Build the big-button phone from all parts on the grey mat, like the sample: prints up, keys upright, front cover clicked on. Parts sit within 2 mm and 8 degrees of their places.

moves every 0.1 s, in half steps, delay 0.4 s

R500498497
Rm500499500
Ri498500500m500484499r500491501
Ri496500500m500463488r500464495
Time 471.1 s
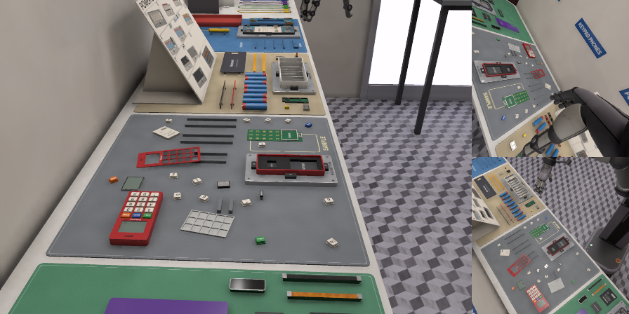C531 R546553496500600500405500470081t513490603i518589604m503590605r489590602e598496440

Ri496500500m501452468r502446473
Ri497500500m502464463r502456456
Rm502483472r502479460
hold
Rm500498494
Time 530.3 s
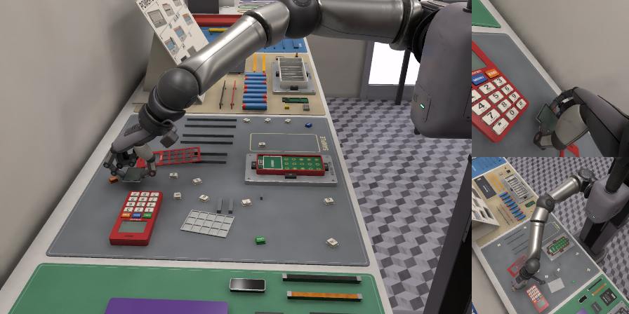C531 R450608424499600500400499506017t514518591i515560592m505537557r492534551e527540475

R661500528501500504500
R655500527501500504500
R645500525
R629502520501498502500e520480525
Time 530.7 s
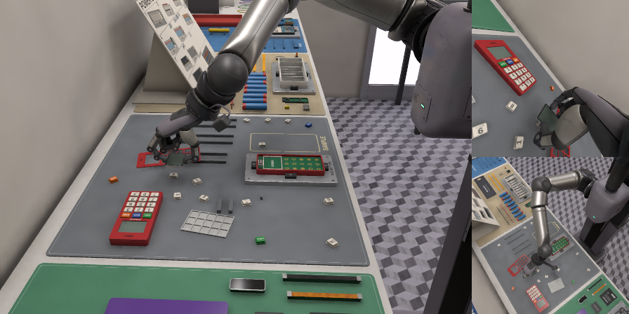C531 R474605429496600501400496505017t514518591i514560592m505537555r492534550e533527488

R609504518e514488514
R582512514e505498506
R555518508e496506498
R530520502
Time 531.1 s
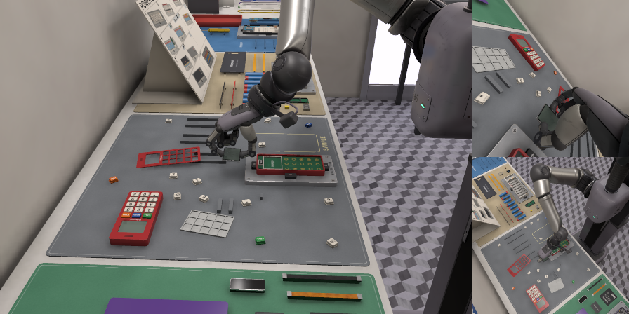C531 R499605433493600501400493505018t514518591i514560592m505538554r492535549e538521494

R513514500
hold
R502502499501500502500
hold
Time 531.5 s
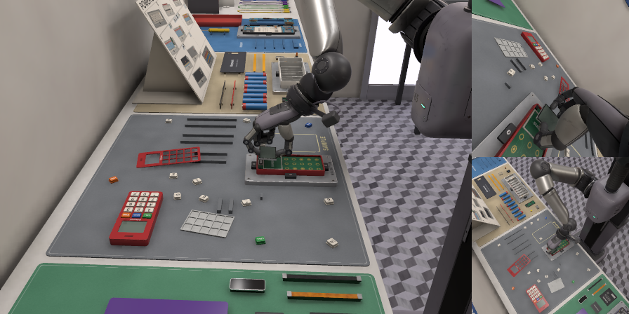C531 R513607436493600502400493504018t514518591i514560592m505538554r492535549e538521495

hold
hold
hold
hold
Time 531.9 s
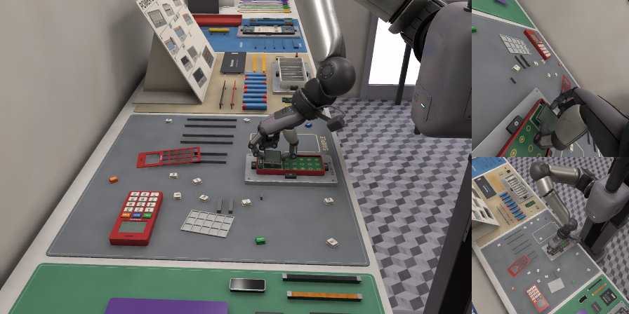C531 R514609436493600502400493504018t514518591i514560592m505538554r492535549e537522495

hold
R499500498
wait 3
R502506499503498500500
R500510497504496502500
R500512497
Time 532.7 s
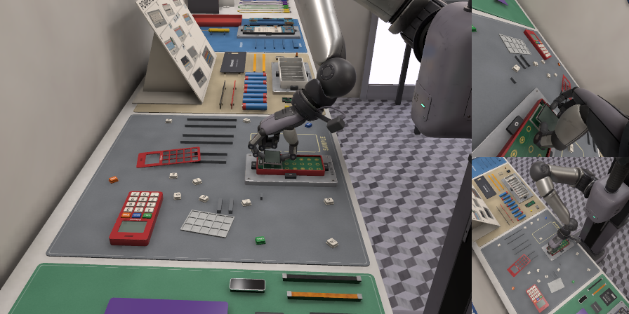C531 R514609436493600502400493504018t514518591i514560592m505538554r492535549e537522495

R500510497502498503500
R503506498
R505502496
R505500493
hold
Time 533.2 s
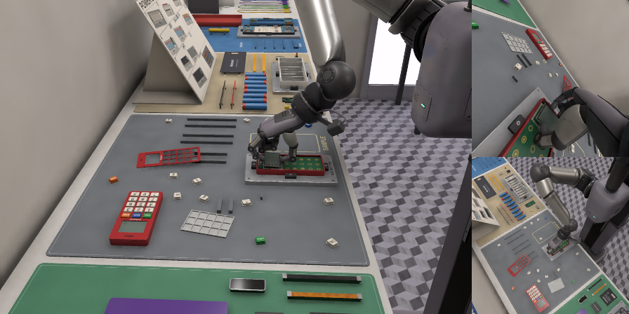C531 R513611436492600504400492502018t514518591i514560592m505538554r492535549e536523493

R502500496494500499500
R502500499492500499500
R502500499490500497500
R500500500495500497500
